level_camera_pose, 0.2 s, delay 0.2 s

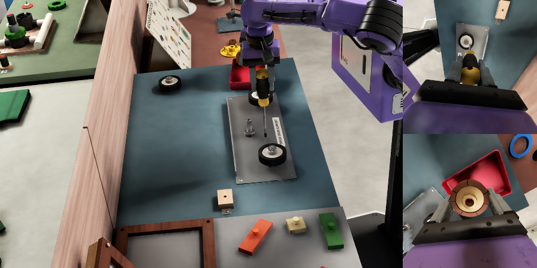R 55 1025 1914, -18 98 7, 41 1 91, 78. L 74 846 1414, 0 100 0, -100 0 5, 35. Base. Camera 1123, -6 57 82, 99 10 0
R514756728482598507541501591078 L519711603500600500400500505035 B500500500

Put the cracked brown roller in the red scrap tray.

R515760733482598509545500590068 L519711603500600500400500505025
